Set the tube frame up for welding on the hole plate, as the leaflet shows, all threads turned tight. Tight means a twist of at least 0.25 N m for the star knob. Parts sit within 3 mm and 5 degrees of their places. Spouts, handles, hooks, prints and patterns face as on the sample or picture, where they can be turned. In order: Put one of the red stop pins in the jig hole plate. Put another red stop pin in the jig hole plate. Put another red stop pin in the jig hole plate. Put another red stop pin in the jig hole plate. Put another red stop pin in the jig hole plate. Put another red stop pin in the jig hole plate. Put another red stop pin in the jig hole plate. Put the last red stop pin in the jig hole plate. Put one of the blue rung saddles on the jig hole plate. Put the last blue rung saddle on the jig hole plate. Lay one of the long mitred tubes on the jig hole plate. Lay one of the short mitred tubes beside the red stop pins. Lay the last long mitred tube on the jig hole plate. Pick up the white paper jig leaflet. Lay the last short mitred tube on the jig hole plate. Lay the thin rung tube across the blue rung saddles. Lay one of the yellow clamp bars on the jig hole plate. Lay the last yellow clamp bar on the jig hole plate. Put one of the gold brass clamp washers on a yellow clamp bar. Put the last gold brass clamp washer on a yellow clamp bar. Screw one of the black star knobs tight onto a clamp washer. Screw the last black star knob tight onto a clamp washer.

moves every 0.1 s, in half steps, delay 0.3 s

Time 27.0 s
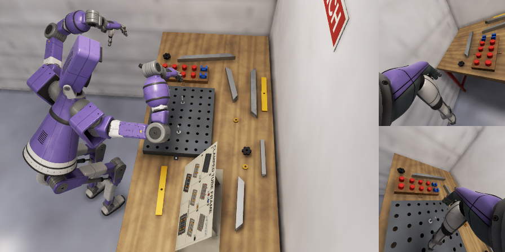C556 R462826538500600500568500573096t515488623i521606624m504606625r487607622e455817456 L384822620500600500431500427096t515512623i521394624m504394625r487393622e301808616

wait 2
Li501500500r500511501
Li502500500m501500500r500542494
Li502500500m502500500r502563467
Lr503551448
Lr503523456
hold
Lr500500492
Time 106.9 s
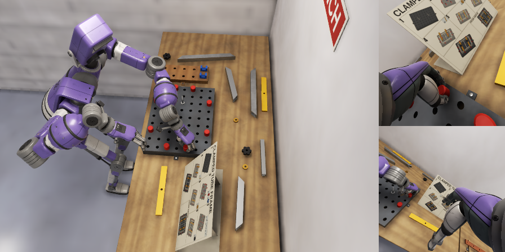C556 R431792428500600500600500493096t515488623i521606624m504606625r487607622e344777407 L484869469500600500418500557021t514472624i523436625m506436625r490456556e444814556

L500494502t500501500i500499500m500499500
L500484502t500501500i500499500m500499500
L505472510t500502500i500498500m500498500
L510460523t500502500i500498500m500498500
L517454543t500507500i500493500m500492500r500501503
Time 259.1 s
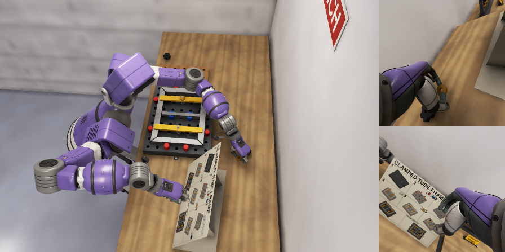C556 R477803374499600500600501493040t515519624i524575626m507575626r490541566e379749369 L546868456501600500434501575012t518473607i518436608m506455565r490458557e492810541

L394462556500558502500e464482581
L394462556500556502500e463482571
L394464556500558504500e463484565
L394468556500558504500
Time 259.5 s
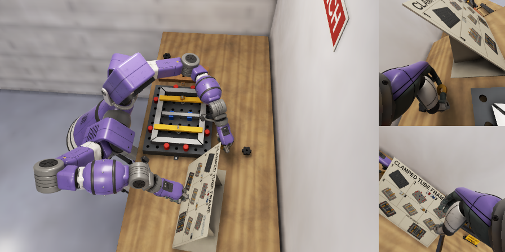C556 R477803374499600500600501493040t515519624i524575626m507575626r490541566e379749369 L523859469501600500471501596012t518473607i518436608m506455565r490458557e486806559

L394472556500558502500
L394482556500556502500
L394492556500556502500
L401502551500552502500e464496535
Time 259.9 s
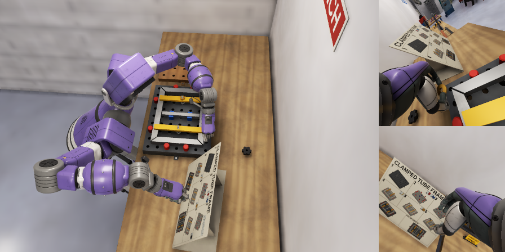C556 R477803374499600500600501493040t515519624i524575626m507575626r490541566e379749369 L501852480501600500511500599012t518473607i518436608m506455565r490458557e477804572

L415512544502546502500
L434524535502538502500
L452534526500526504500
L473532514500514502500
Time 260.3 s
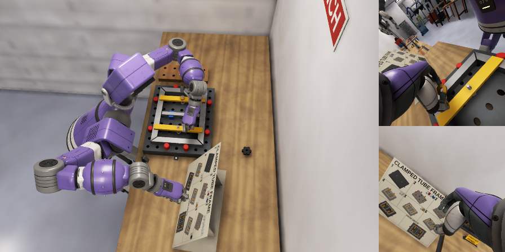C556 R477803374499600500600501493040t515519624i524575626m507575626r490541566e379749369 L481852491501600499545500589012t518473607i518436608m506455565r490458557e469803580

L490524507
L498512500500502500500t499498498i501504499r500499500
L500504500
hold
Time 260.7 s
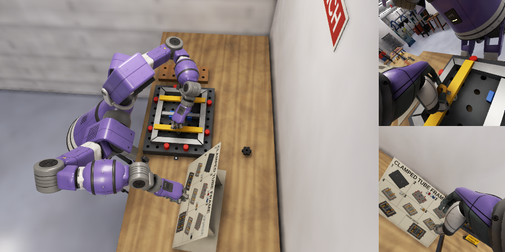C556 R477803374499600500600501493040t515519624i524575626m507575626r490541566e379749369 L474858494500600500556500583012t518473607i518436608m506455565r490458557e467806582

hold
L500502500
L498502500
L498506498
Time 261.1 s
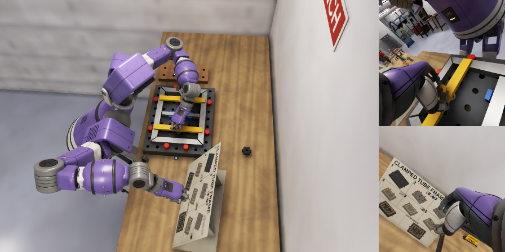C556 R477803374499600500600501493040t515519624i524575626m507575626r490541566e379749369 L474859494500600499557500582012t517472606i518435608m506455565r490457557e467806582

L498508500
L500512500
L500514500
L500516500
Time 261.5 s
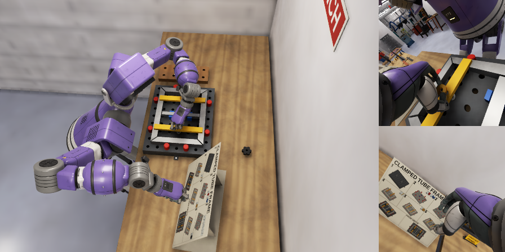C556 R477803374499600500600501493040t515519624i524575626m507575626r490541566e379749369 L474859494500600499556500583012t517472606i518435608m506455565r490457557e467806582

L500516502
L500514500
L500512500
L500512498
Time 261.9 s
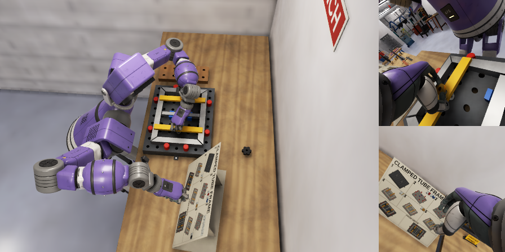C556 R477803374499600500600501493040t515519624i524575626m507575626r490541566e379749369 L474862494500600500556500583011t517472606i518435608m506455565r490457557e466808582

L500512498
hold
L500504500
L500500500
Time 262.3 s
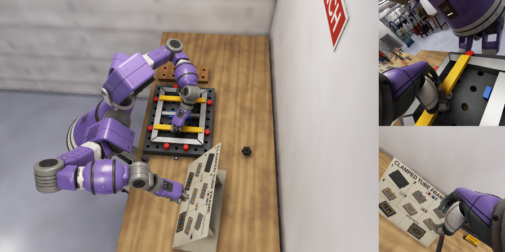C556 R477803374499600500600501493040t515519624i524575626m507575626r490541566e379749369 L474865494500600499557500582011t518472606i518436608m506455565r490457557e466809581

hold
hold
hold
hold
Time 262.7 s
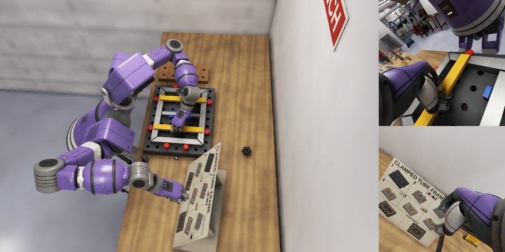C556 R477803374499600500600501493040t515519624i524575626m507575626r490541566e379749369 L474865494500600499556501583012t518472606i518436608m506455565r490457557e466809581

hold
L500498500t500499499i500502499
Lt500499500i500501500
L500496500t500501500i500499500
L500496498t500502500i500499500
L500490498t499503500i500498500
L502482500t499503500i500497500
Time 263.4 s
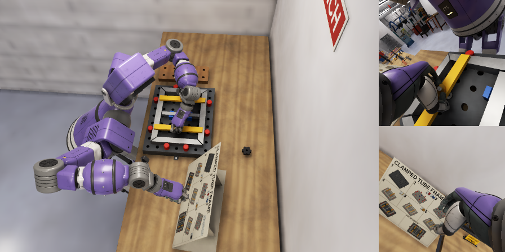C556 R477803374499600500600501493040t515519624i524575626m507575626r490541566e379749369 L474864494500600499556500583012t518472606i518435608m506455565r490457557e466809581

L504466500500498500500t499508501i499492499m500501503r500501502
L510456497500494500500t500505500m500501505r500501505
L531450490500484500500t500503500m500501507r500502506
L557454484500472502500m500500506r500501505
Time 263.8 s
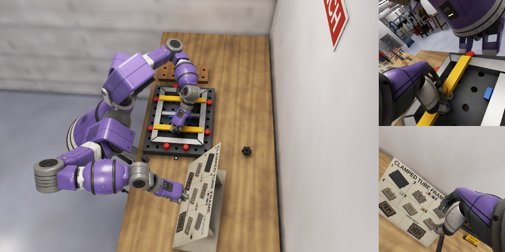C556 R477803374499600500600501493040t515519624i524575626m507575626r490541566e379749369 L474862494500600499556500583017t517476606i518432608m506455565r490457558e466807582

L582464476500458502500m500500504r500501504
L600474473502448500500m500500502e527484480
L614488468502442498500m500500501e532490472
L620504467500440500500m500500501e532496470
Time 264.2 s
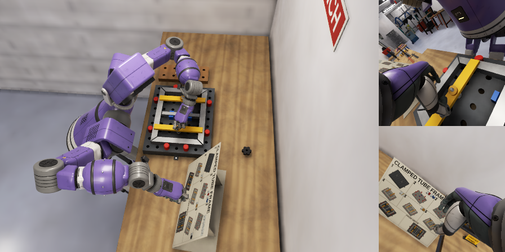C556 R477803374499600500600501493040t515519624i524575626m507575626r490541566e379749369 L484851491499600500540501592024t517481607i517426607m506456573r490459565e469804580

L624518465500436500500
L620528467500438498500
L620532465500438498500
L622536465500436498500
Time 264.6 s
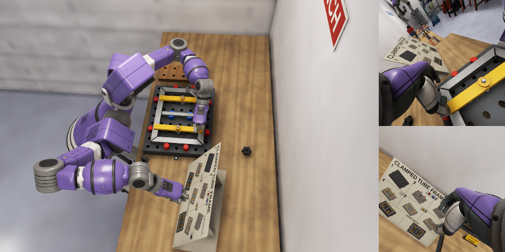C556 R477803374499600500600501493040t515519624i524575626m507575626r490541566e379749369 L505851485499600500504500600024t517481607i517426607m506457574r490460566e476803573

L622536465500438498500e540508437
L620536467502438498500e539506431
L618534467502440496500e539508423
L608534468500444496500e532514421
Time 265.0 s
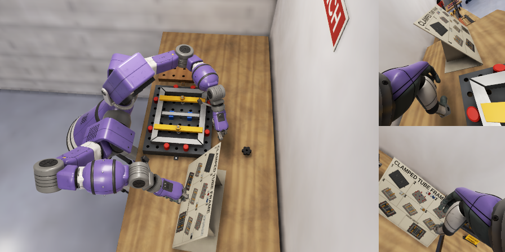C556 R477803374499600500600501493040t515519624i524575626m507575626r490541566e379749369 L533858477498600500456499590024t517481607i517426607m506457574r490460566e484806562

L588528476500454496500
L569524481502462498500
L549516486502474498500
L531510492500484498500
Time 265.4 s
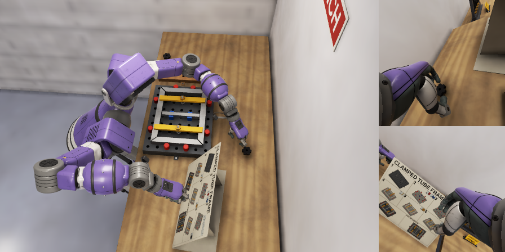C556 R477803374499600500600501493040t515519624i524575626m507575626r490541566e379749369 L555864471499600499426499567024t517481607i517426607m506457574r490460566e491808546

L516506497500492498500
hold
hold
hold
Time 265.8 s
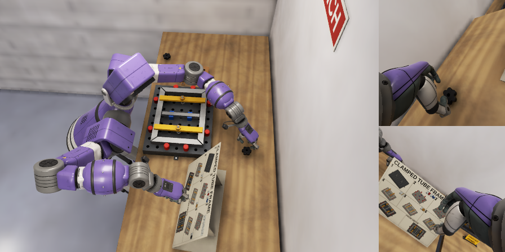C556 R477803374499600500600501493040t515519624i524575626m507575626r490541566e379749369 L562866469499600499417500556024t517481607i517426607m506457574r490460566e493809539

Lt500500501i499499503
Lt500504508i498493511
Lt501514515i498481516
Lt499525515i499475513
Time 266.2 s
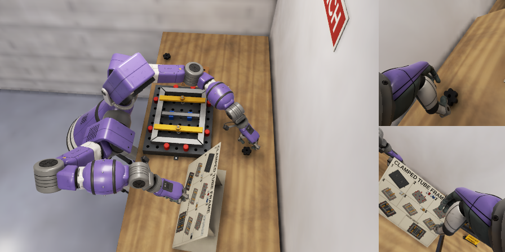C556 R477803374499600500600501493040t515519624i524575626m507575626r490541566e379749369 L562866469500600500417500556024t517481607i517426608m506457574r490460566e493809539

Lt499525508i501481505
Lt500518502i501492501
Lt499508499i501495499
hold
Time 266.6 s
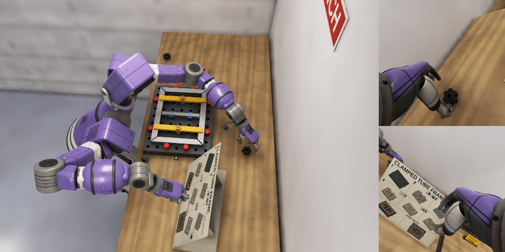C556 R477803374499600500600501493040t515519624i524575626m507575626r490541566e379749369 L562866469500600500417500556061t516504624i515399625m506457574r490460566e493809539

hold
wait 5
L500508500t500496501i500501500
L500514500t499488501i499506501
L498520500t499484501i499511501
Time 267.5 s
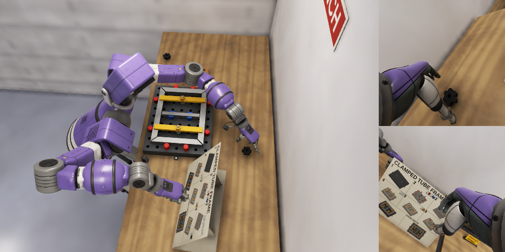C556 R477803374499600500600501493040t515519624i524575626m507575626r490541566e379749369 L562866469500600500417500556071t515512623i516396624m506457574r490460566e493809539

L500518500t500486501i500509500
L500512500t500493500
Lt500494500i500507499
L500500500502498500500t500495500i500501500
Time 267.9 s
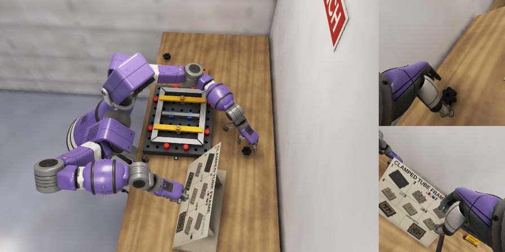C556 R477803374499600500600501493040t515519624i524575626m507575626r490541566e379749369 L562870469500600500417500556047t515496625i515409626m506457574r490460566e493811538

Lt500491500i500504500m500500497r500500497
Lt500499500m500499500r499500500
Lt500499500i500503500m500500501
Lt500499500r500500502
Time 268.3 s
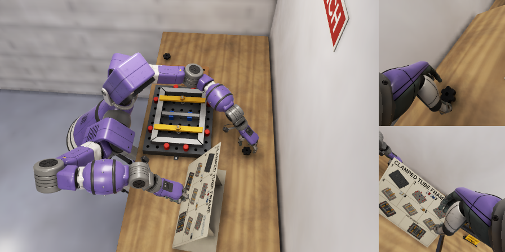C556 R477803374499600500600501493040t515519624i524575626m507575626r490541566e379749369 L562870469500600500417499555040t515490625i515412626m506457574r490460565e493811538

L500508502498502498500t500497500i500503500
L500516502498504498500t500497500
L500526502t500497500i500504500
L500528500500502500500t500497500i500504500
L500524500t500497500i500504500
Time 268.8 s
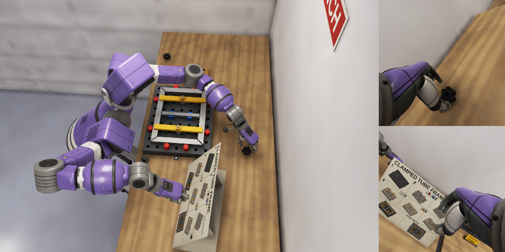C556 R477803374499600500600501493040t515519624i524575626m507575626r490541566e379749369 L562871470500600500417501556034t515486624i515417626m506457575r490460566e492812538

L500518500t500497500i500505500
Lt500496500i500505500
L500504500t500496500i500506500
Lt500496500i500506500
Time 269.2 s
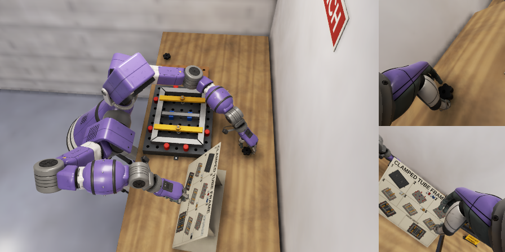C556 R477803374499600500600501493040t515519624i524575626m507575626r490541566e379749369 L562876470500600500418500557029t515483624i515421626m506457575r490460566e492814537

Lt500496500i500506500
Lt500497499i500504499
Lt501492498i501509498m500500498r500500498
Lt501486497i501514496m500500497r500500497
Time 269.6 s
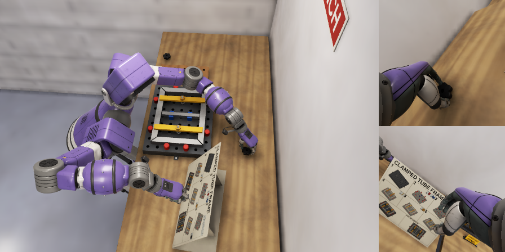C556 R477803374499600500600501493040t515519624i524575626m507575626r490541566e379749369 L562877470500600500418501557023t515480624i515428626m506457574r490460566e492815537

Lt501485497i501514497m500500497
Lt501485497i501514497m500500497r500500497
L500498500i502514497m500500497r500500497
L500494500m500500497
L498486500m500500497r500500497
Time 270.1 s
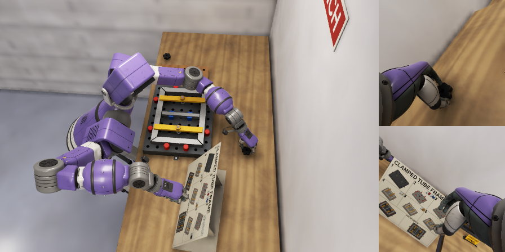C556 R477803374499600500600501493040t515519624i524575626m507575626r490541566e379749369 L562877470500600500418500557021t515479624i515429625m506456571r490460563e492815537

L494474500e503480512
L486462499m500500497r500499497
L468454498
L450454498m500500497r500499498
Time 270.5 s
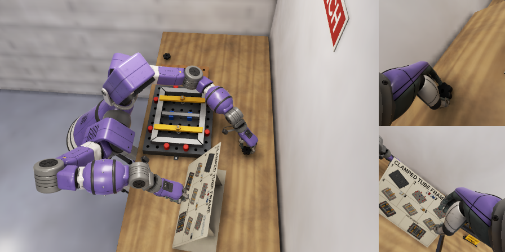C556 R477803374499600500600501493040t515519624i524575626m507575626r490541566e379749369 L562873470501600500418501557021t515479624i515429625m506456567r490460559e492813538

L430450497
L415450496
L405454495m500499499r500499499e487478545
L399454493e489478539
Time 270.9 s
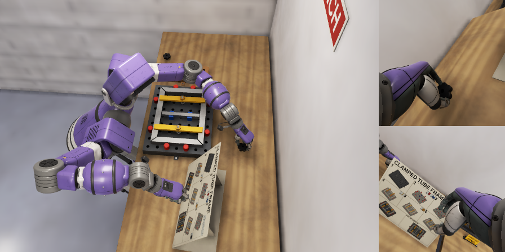C556 R477803374499600500600501493040t515519624i524575626m507575626r490541566e379749369 L552864469501600500418501557021t515479624i515429625m506456564r490458557e491808546

L399456495e488480535
L399458495e492484525
L407460495500498502500e495484514
L413464494e497484510
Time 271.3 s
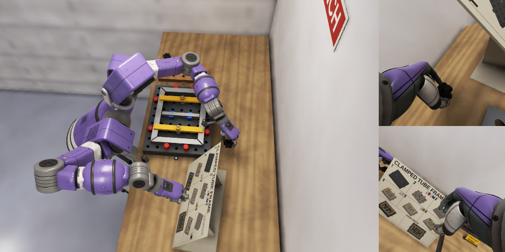C556 R477803374499600500600501493040t515519624i524575626m507575626r490541566e379749369 L530854468501600500418501557022t515479624i515429625m506455563r490457556e488805555

L427468495
L444476496
L462484499
L476490498
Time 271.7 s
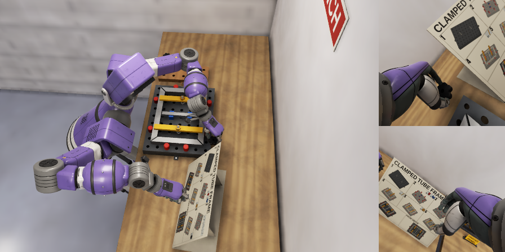C556 R477803374499600500600501493040t515519624i524575626m507575626r490541566e379749369 L513847467501600499417501556022t515479624i515429625m506455563r490457556e487801557

L490494499
hold
L500500500
hold
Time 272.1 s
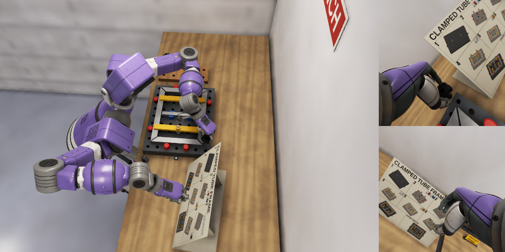C556 R477803374499600500600501493040t515519624i524575626m507575626r490541566e379749369 L509845467501600500417501556022t515479624i515429625m506455563r490457556e488801557

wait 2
B497502500
B490507500
B478515499
B467523499
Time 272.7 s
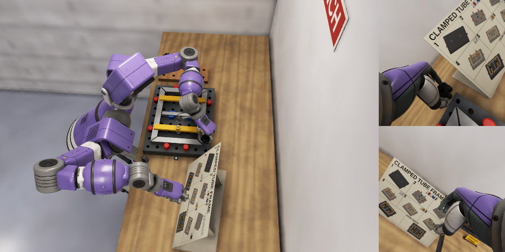C556 R477803374499600500600501493040t515519624i524575626m507575626r490541566e379749369 L509845467500600500417500556022t515479624i515429625m506455563r490457556e487801557

B458530499
B453533499
B452533498
B454532498
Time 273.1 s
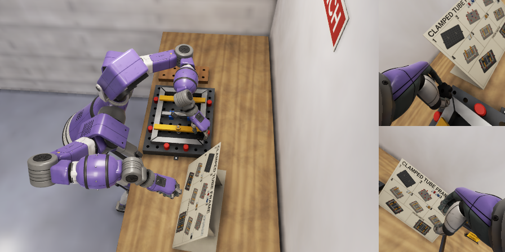C556 R466803383499600500600501492040t515519624i524575626m507575626r490541566e368749378 L498845476500600500417500556022t515479624i515429625m506455563r490457556e476801566

B459529499
B467524499
B477516500
B489507500
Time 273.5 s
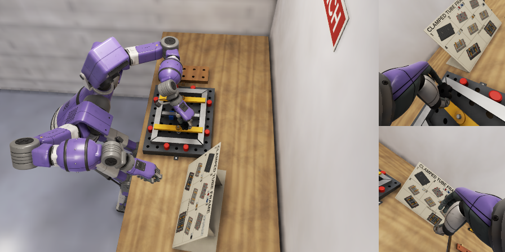C556 R447803397499600500600500492040t515519624i524575626m507575626r490541566e349749393 L479845490500600500418501557022t515479624i515429625m506455563r490457556e459801580

hold
hold
hold
hold
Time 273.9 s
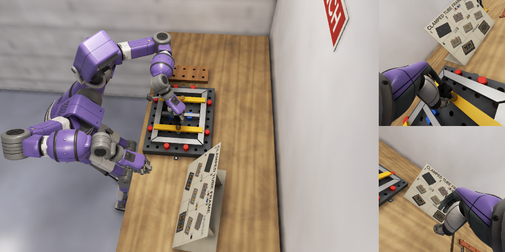C556 R441803402500600500600500492040t515519624i524575626m507575626r490541566e343749398 L473845495500600500418501557022t515479624i515429625m506455563r490457556e453801585

hold
hold
hold
L500508500
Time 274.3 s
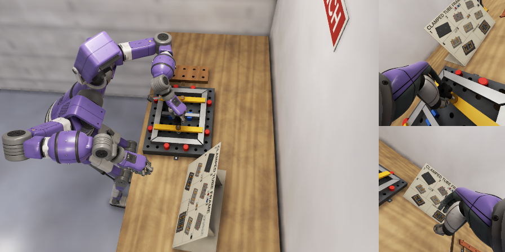C556 R442803402499600500600501492040t515519624i524575626m507575626r490541566e344749397 L474845495500600500418500557022t515479624i515429625m506455563r490457556e453801585

L498516500
L498522500
L500520500
L500514500
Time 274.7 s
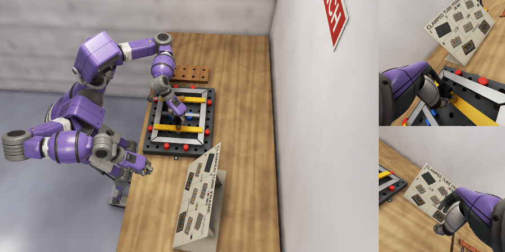C556 R442803402499600500600501492040t515519624i524575626m507575626r490541566e344749397 L474847495500600500418500557022t515479624i515429625m506455563r490457556e453802585

hold
hold
hold
L500502500
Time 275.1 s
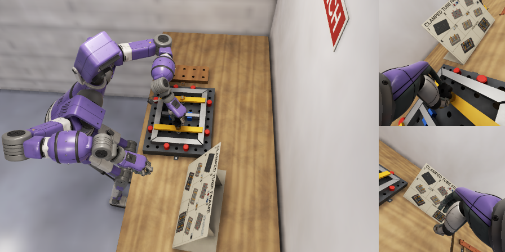C556 R442803402499600500600501492040t515519624i524575626m507575626r490541566e344749397 L474850495500600500418500557022t515479624i515429625m506455563r490457556e453803585

hold
L498506500
L498508500
L500512500
L502512500500498500500
L500512500
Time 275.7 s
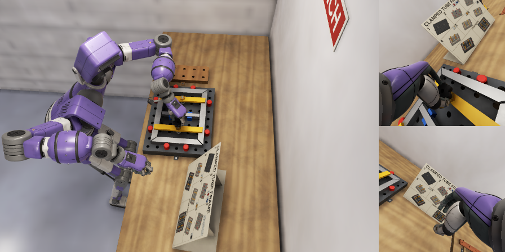C556 R442803402499600500600501492040t515519624i524575626m507575626r490541566e344749397 L474851495500600500418500557022t515479624i515429625m506455563r490457556e453804585

L498510500
L500506500
hold
hold
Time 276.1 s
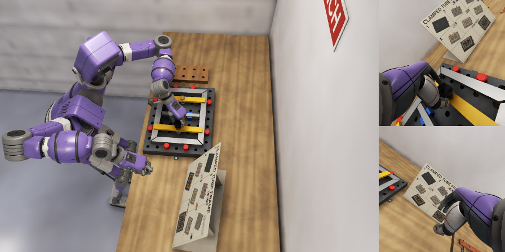C556 R442803402499600500600501492040t515519624i524575626m507575626r490541566e344749397 L474853495500600500417500556022t515479624i515429625m506455563r490457556e452806585

L500502500500522500500
L500502500500548500500
L500504500502574502500e488478529
L500504500502588502500
L500502500500588500500
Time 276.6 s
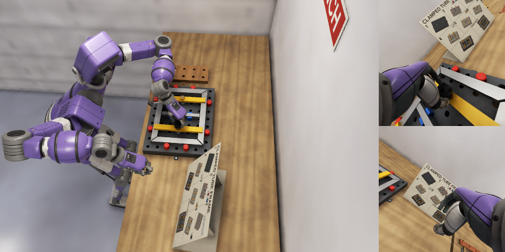C556 R442803402499600500600501492040t515519624i524575626m507575626r490541566e344749397 L474853495500600500423500564022t515479624i515429625m506455563r490457556e451805587

L500502500498574500500
L500502500498544500500
hold
L500502500t499486497r500499500
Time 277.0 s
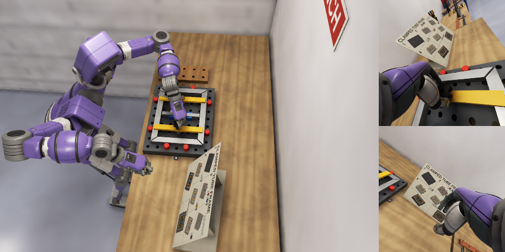C556 R442803402499600500600501492040t515519624i524575626m507575626r490541566e344749397 L474853495500600501475500597021t515479624i515429625m506455563r490457556e450801590

hold
Lt500489498i502511498
L498502506t500496500i500504500r500501500
L499502512500500502500t501501500i500499500
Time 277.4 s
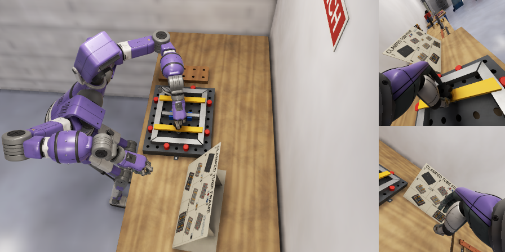C556 R442803402499600500600501492040t515519624i524575626m507575626r490541566e344749397 L474853495500600500483500598021t515479624i515429625m506455563r490457556e450801590

L497502518t501502500i500499500
L495504518t500503500i500500499
L481504517500498500500t500504500i500502499
L467504516500494500500t500506500i501501499m500500502r500500502e487492519
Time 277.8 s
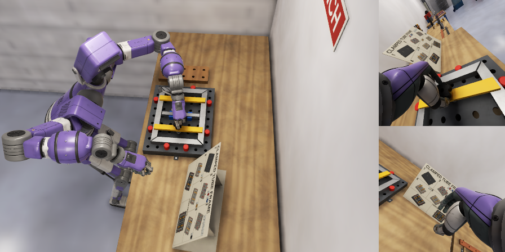C556 R442803402499600500600501492040t515519624i524575626m507575626r490541566e343749397 L473853496500600500483500598025t515479624i515423626m506455563r490458556e450801591

L464504523502492500500t500507500i502500500m500501506r500501505
L470502530502492500500t500506500i502503500m500502507r500501505
L485502537502494502500i501505500m500501507r500501506
L501502540500494502500i500507500m500500505r500501505
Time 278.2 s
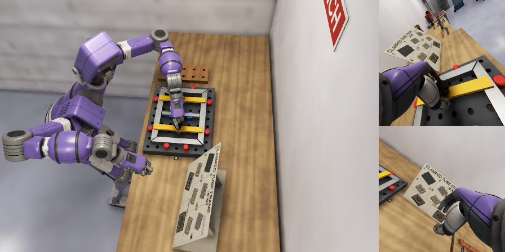C556 R442803402499600500600501492040t515519624i524575626m507575626r490541566e344749397 L469853498500600499480501598034t515484624i514415625m506456564r490458557e447800595

L517500539500492500500i499508500r500501504
L532500532500490500500i499508500m500499502
L543500517502490500500i497504500r500500501
L544502501502490500500i496498500m500500501
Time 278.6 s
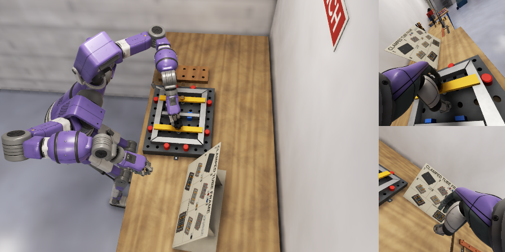C556 R441803402499600500600501492040t515519624i524575626m507575626r490541566e343749397 L466854506499600499476501597036t515489624i518418625m506457573r490460565e442800601

L539502485502490498500i497494500
L530502474500490500500i497489500
L515502463500492500500i497487501
L499502458500494500500i498485501
